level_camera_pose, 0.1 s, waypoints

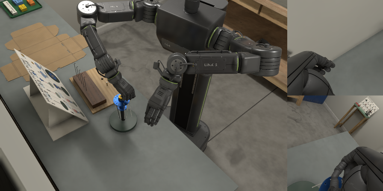R -69 983 827, 0 100 0, 84 0 -54, 0, tips 14 34 90, 16 44 92, 5 37 57, -8 35 50, -18 34 46. L 45 808 612, 0 100 0, 60 0 80, 81, tips 13 10 103, 18 -89 104, 3 -90 105, -11 -90 102, -24 -88 86. Base. Camera 1155, 0 76 65, 100 0 0
R483746457500600500584500446000t500500500i500500500m500500500r500500500l500500500 L511702403500600500560500580081t500500500i500500500m500500500r500500500l500500500 B500500500

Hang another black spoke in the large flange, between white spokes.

R482746457501600500583500444000t502504498i501495497l501501500
